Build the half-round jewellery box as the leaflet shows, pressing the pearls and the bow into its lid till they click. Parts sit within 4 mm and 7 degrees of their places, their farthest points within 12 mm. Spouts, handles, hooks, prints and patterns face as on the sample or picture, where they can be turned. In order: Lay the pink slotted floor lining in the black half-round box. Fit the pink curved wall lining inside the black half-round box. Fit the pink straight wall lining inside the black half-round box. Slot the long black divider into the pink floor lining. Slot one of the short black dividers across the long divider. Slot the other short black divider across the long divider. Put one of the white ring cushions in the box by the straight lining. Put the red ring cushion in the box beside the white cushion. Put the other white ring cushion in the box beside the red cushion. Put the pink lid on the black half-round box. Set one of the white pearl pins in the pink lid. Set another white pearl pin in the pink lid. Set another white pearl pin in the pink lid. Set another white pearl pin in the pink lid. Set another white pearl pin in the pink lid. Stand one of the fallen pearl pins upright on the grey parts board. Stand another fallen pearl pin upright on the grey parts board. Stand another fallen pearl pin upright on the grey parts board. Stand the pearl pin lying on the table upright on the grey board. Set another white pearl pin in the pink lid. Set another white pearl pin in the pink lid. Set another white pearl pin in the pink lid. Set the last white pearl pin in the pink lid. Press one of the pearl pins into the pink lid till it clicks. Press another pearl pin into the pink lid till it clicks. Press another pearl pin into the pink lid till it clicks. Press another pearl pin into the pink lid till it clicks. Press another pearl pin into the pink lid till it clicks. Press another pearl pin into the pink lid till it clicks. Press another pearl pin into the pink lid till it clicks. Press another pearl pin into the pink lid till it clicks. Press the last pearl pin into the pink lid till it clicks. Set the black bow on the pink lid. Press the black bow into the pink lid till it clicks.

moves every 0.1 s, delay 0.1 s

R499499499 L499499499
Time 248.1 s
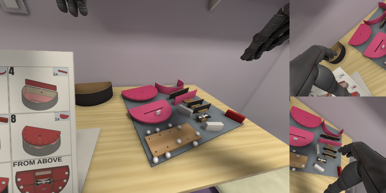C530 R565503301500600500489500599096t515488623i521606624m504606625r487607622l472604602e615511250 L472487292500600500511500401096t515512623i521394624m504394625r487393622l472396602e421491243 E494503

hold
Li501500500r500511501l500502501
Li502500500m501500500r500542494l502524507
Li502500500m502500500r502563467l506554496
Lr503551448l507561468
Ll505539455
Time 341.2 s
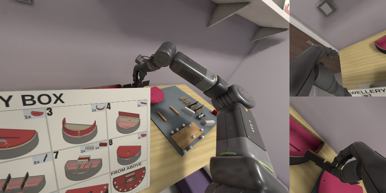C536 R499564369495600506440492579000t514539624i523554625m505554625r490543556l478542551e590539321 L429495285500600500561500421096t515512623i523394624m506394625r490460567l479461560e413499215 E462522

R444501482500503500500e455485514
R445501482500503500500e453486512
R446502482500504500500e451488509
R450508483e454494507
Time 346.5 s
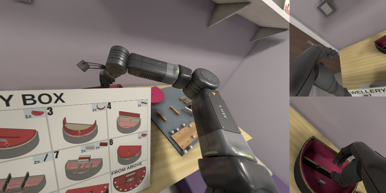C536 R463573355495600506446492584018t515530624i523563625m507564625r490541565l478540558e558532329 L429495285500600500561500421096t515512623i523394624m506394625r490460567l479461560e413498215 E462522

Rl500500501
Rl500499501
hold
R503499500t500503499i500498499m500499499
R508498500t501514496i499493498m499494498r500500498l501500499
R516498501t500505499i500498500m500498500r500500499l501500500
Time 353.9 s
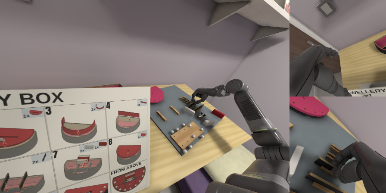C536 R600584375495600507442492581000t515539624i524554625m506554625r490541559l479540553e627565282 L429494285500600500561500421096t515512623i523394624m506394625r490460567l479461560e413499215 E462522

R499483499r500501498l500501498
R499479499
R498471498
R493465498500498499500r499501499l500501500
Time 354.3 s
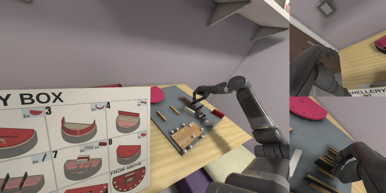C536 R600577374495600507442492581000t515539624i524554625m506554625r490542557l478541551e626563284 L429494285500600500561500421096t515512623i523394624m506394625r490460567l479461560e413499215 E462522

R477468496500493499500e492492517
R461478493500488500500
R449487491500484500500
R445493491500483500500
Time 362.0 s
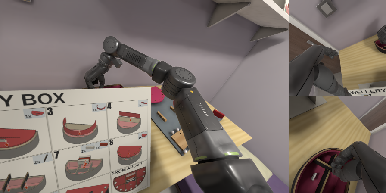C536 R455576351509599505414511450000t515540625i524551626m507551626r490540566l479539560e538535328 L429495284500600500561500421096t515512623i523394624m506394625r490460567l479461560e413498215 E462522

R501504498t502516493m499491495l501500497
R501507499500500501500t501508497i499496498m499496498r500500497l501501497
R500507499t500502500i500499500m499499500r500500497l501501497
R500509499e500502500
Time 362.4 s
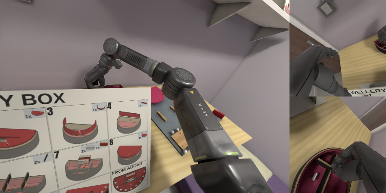C536 R455578351509599505414510450000t515543623i523550625m506549625r490540563l479539557e538536329 L429495284500600500561500421096t515512623i523394624m506394625r490460567l479461560e413498215 E462522

R500509499t500502499r500501498l500500498
R500509499l500501499
R501508499
R501508499t501507497i499496498m500498499l500500501
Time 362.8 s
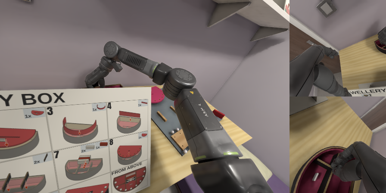C536 R455580351508600505414510450000t515541624i524550626m506549625r490541560l479540554e539536329 L429494284500600500561500421096t515512623i523394624m506394625r490460567l479461560e413498215 E462522

Rt502518493i497491496m499493496l500500501
Rt504527487i496487494m499489493r500501498l500500499
Rl500501498
Rt503518491i498490496m499492496r500501498
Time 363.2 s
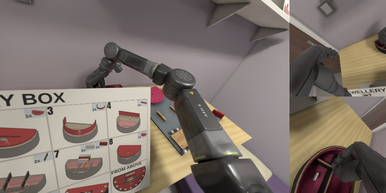C536 R455581351508600506414510450000t515544623i523549625m505548624r490541560l478540555e538537329 L429495285500600500561500421096t515512623i523394624m506394625r490460567l479461560e413499216 E462522

Rt501511495i499494498m498496498r500501497l500501498
R500503499t500501499i500498500m500500501l500501498
R501497499t501498500i500501500m502503502
R502489499t500498500i501502501m501504502r500500501l501499501
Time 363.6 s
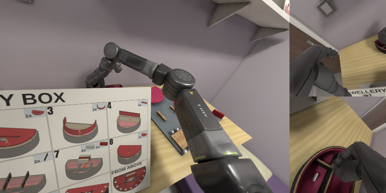C536 R455581351508600505414510450000t514544622i524548625m504546623r490542557l478542552e538537329 L429495285500600500561500421096t515512623i523394624m506394625r490460567l479461560e413499216 E462522

R502479499t500504498i499499499m500501500r500499503l501499502
R501473499t501507498i499498499m500499499r500499503l501499503
R500474498t501509497m500497498r500499503
R500480498t501510497i499497498l500499501
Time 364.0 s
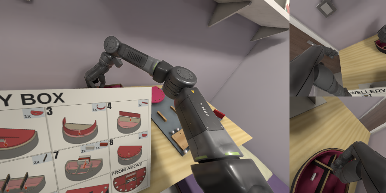C536 R455575351509599505414510450000t515542622i524548625m505548624r490542559l479541553e538534328 L430494284500600500561500421096t515512623i523394624m506394625r490460567l479461560e414498215 E462522

R500486499t502511496m501496498
Rt502512496i498496498
Rt501508498i499498499m500497499r500501498l500501498
Rt500501500i500502500m500501500r500501497l501501498
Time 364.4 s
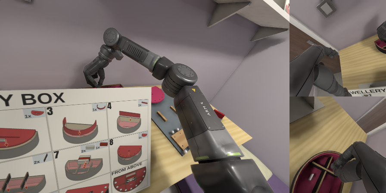C536 R455569351508600505414510450000t515543623i524548625m506548624r490541560l478540554e537532327 L429494284500600500561500421096t515512623i523394624m506394625r490460567l479461560e414498215 E462522

Rt500500499i501502500m500501500r500501498
Rm500501500r499500500l501500501
R500501500t500500499i501503500m500502500r500500502
R499506502499500502500t500495500i502511502m500507501r500499504l500500503
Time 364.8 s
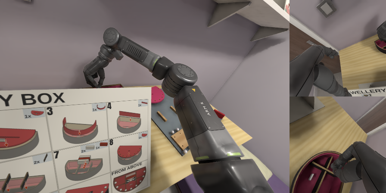C536 R455569351509599505414510450000t514542623i524548625m505550625r490542558l479541553e537532327 L429494284500600500561500421096t515512623i523394624m506394625r490460567l479461560e413498215 E462522

R497512506497499504500t500489501i502515502m500512501r500499505l500500503
R497519510496499506500t500488501i502516502m500512501r500500504l500500503e496515503
R496522509497499506500t500492501i500512500r500500502e496515503
R498522505498499504500i499504499r500500502l500500502
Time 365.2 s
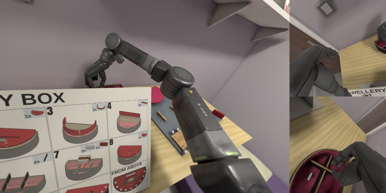C536 R454573353504600502414504449012t514533623i525560627m505560625r490541563l479541556e536536328 L429494284500600500561500421096t515512623i523394624m506394625r490460567l479461560e413498215 E462522

R499517501m501501500
R500513499i499498499m501500500l500499501
R500508498t500501500r500499501
Rt501502500m500499499
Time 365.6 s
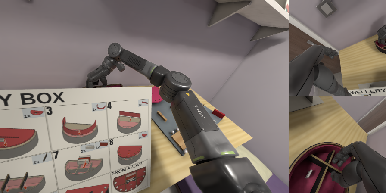C536 R453581355500600500414500448020t514529624i524564626m506564626r490541565l478541558e537540329 L430494284500600500561500421096t515512623i523394624m506394625r490460567l479461560e414498215 E462522

Rl500499501
Rm500499500
hold
Ri500496499m500498500
R501499499t500503501i500493500m500495500l501500500
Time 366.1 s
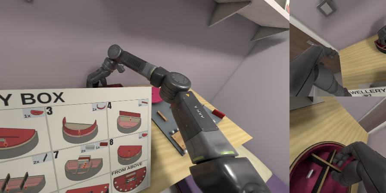C536 R453582355500600500414500448017t515531624i524563626m506563625r490540566l478539559e537541329 L430494284500600500561500421096t515512623i523394624m506394625r490460567l479461560e414498215 E462522

Ri500494500m500495500
Rt500504500i500495500m500495500
Rt500506500i500493500m500495500
Rm500495500
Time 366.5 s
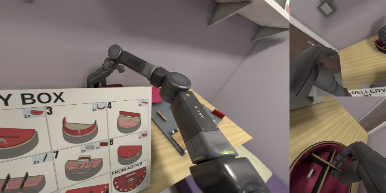C536 R453582355500600500414500448007t515534625i524556626m506557625r490540566l479539559e537541329 L430494284500600500561500421096t515512623i523394624m506394625r490460567l479461560e414498215 E462522

Rt500505500i499498499m500495500
Rt500503499i499495498m500498499
Rt501510496i498493497m500496497r500500498l500500499
R500500499t502516494i498490497m499494496r500500497l500500497
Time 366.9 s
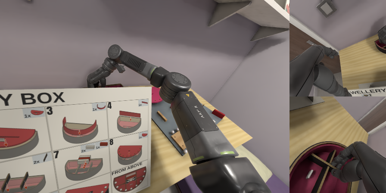C536 R453582355500600500414500448002t515537625i524553626m506554626r490540566l479539559e537541329 L430494284500600500561500421096t515512623i523394624m506394625r490460567l479461560e414498215 E462522

R500501499t502518493i497490496m499493496l501500497
R500502499r500500497
R501503499t502518493r500500497l501501498
R501503499l500500498
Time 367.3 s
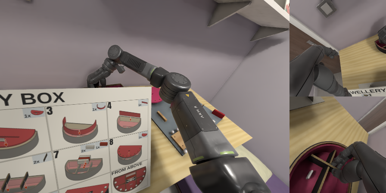C536 R453583355500600500414500448000t515538624i524552626m506553625r490540562l479539556e537541329 L430494284500600500561500421096t515512623i523394624m506394625r490460567l479461560e414498215 E462522

Rr500500497l500500498
Rt502517494l500500498
R500500499r500501497l500501498
R500499499
R501498499
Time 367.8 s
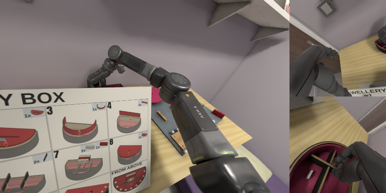C536 R453583355500600500414500448000t515538624i524552626m506553625r490540558l479540553e537541329 L429494284500600500561500421096t515512623i523394624m506394625r490460567l479461560e413498215 E462522

R501498499r499501498l500501499
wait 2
Rt501509497i499495498m500496498
Rt500501500i500499500m500499500r501500501l500499501
Rt500499500i500501500m500501500
Rt500498500i500502500m500502500
Rt500498500i499502500m500502500
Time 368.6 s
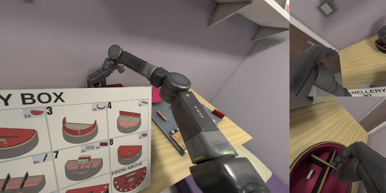C536 R453583355500600500414500448003t515536625i524553626m506554625r491541557l478540552e537541329 L430494284500600500561500421096t515512623i523394624m506394625r490460567l479461560e414498215 E462522

Rt500498500i500503500m500503500
Rt500495500i500508500m500506500r499499502l501500502
Rt500497500r499500504l501498503
R500498499i500505500r500499503l501499505
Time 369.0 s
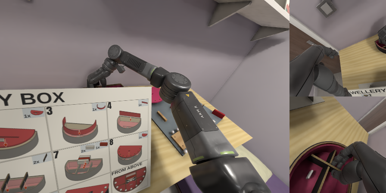C536 R453583355500600500414500448009t514534625i524557626m506558625r491541558l478540553e537541329 L430494284500600500561500421096t515512623i523394624m506394625r490460567l479461560e414498215 E462522

Rt501500500r500500502
R500496499r500500502l500500503
R500493499r500500502
R500487498r500500502l500500502
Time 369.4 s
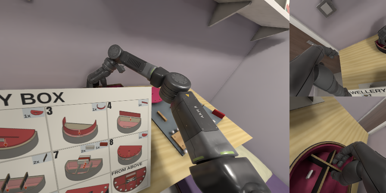C536 R453582355500600500414500448015t515532625i524562626m506562625r490540562l479539558e537541329 L430494284500600500561500421096t515512623i523394624m506394625r490460567l479461560e414498215 E462522

R501481498r500500502
R501476498r500500502
R500475499r500500502
R500478499e493489495
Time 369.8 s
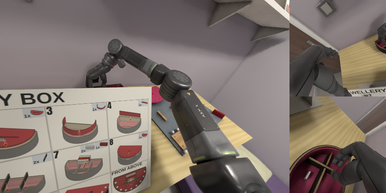C536 R453576355500600500414500448015t515532625i524562626m506562625r490540564l479539559e536538328 L430494284500600500561500421096t515512623i523394624m506394625r490460567l479461560e414498215 E462522

R500484499e493490496
R500490498
R500495498
hold
